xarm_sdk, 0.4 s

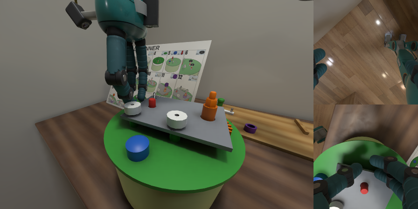R 381 -21 153, 0 1 -100, 93 -37 0, 13, tips 0 -14 145, 12 13 146, -12 20 149. L 234 420 301, 1 0 -100, -1 -100 0, 112, tips 0 65 146, 12 -64 147, -12 -64 147. Base. Head -14 24. Camera 198 -22 215, 89 -22 -41, -24 -97 0
right.set_servo_cartesian([381.3, -21.2, 153.1, -179.8, -0.6, 68.4])
right.set_gripper_position(87)
right.move_thumb(0.0, -13.5, 145.3)
right.move_index(11.5, 13.5, 146.3)
right.move_middle(-11.5, 19.5, 148.5)
left.set_servo_cartesian([234.1, 420.0, 301.0, -179.8, -0.7, -0.5])
left.set_gripper_position(758)
left.move_thumb(0.0, 65.5, 145.8)
left.move_index(11.5, -63.9, 146.9)
left.move_middle(-11.5, -64.1, 146.8)
base.move(0.0, 0.0, 0.0)
head.move(-14.0, 24.1)

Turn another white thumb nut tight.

right.set_servo_cartesian([378.2, -23.7, 148.8, -179.6, -0.3, 60.7])
right.set_gripper_position(75)
right.move_thumb(0.0, -15.9, 145.7)
right.move_index(11.5, 13.8, 146.5)
right.move_middle(-11.5, 8.5, 144.9)
left.set_servo_cartesian([233.2, 419.2, 301.9, -179.8, -0.8, -0.5])
left.move_thumb(0.0, 66.4, 146.0)
left.move_index(11.5, -64.3, 147.1)
left.move_middle(-11.5, -64.5, 146.9)
base.move(-0.1, -0.1, 0.0)
